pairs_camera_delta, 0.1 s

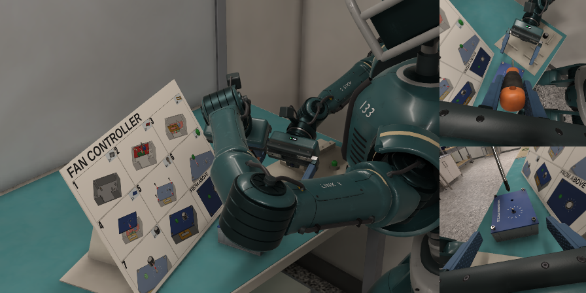R 123 77 1608, -45 74 -50, -87 -23 44, 110. L 54 4 1404, 23 32 92, 94 15 -29, 33. Base. Camera 1783, -2 -87 -49

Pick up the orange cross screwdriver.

R: position x=+0 y=+1 z=+0 rotation rx=+0.2 ry=-0.1 rz=-0.1 | L: position x=+5 y=-1 z=-8 rotation rx=-13.0 ry=-1.9 rz=+3.9 grip=-33 | base forward=+0 left=+0 turn_left=+0.0
